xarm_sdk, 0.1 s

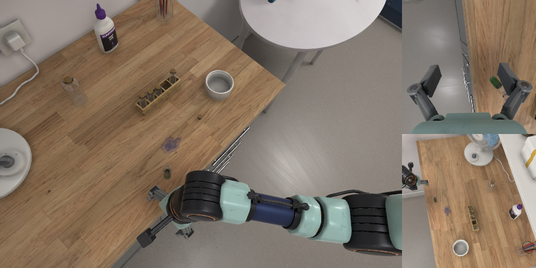R 384 280 79, 21 20 -96, 98 -7 20, 96. Base. Camera 307 341 771, 21 -36 -91, -73 -68 10
arm.set_servo_cartesian([384.2, 280.1, 79.3, 168.1, -11.9, 88.3])
arm.set_gripper_position(850)
base.move(0.0, 0.0, 0.0)

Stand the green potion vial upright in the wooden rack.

arm.set_gripper_position(496)
